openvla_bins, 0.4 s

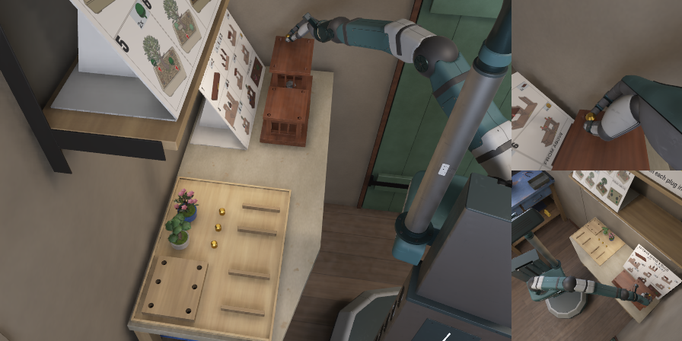R 113 -445 1572, -74 28 62, 25 -74 63, 4, tips 16 33 124, 16 61 125, 7 45 62. Base. Camera 2010, 0 -63 -77

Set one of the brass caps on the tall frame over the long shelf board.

112 119 141 126 128 127 0 128 128 128 128 128 128 128 128 128 128 128 128
